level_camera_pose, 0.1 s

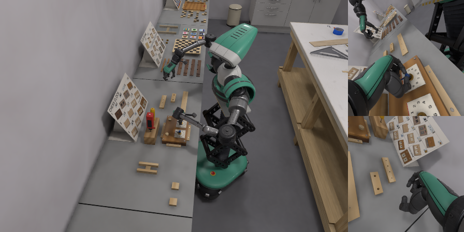R -32 1160 1676, -1 100 1, -81 0 -58, 16, tips 17 25 107, 17 69 108, 6 43 74, -10 41 66, -22 39 60. L 53 1232 1271, 0 100 8, -9 8 -99, 2, tips 18 -35 106, 19 -57 107, 6 -45 63, -10 -43 56, -22 -42 51. Base. Camera 2155, 0 68 73, 100 -1 0
R492790669499600501419500442016t500500500i500500500m500500500r500500500l500500500 L513808568500600508491508401002t500500500i500500500m500500500r500500500l500500500 B500500500

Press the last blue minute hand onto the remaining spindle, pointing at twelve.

Rm500501499r500500499 L514808568500600508491508401001t503480488i504518489
